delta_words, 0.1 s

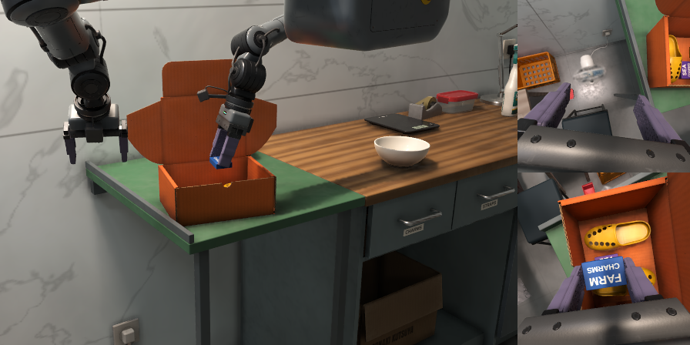R -88 443 1422, -31 94 -12, -35 0 94, 58. L -334 383 1237, -9 88 46, 98 0 19, 94. Base. Camera 587, 0 32 95, 100 -1 0

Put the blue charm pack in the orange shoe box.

R right 1 down 14 away 1 tipaway 0 close 8 L right 0 B500500500
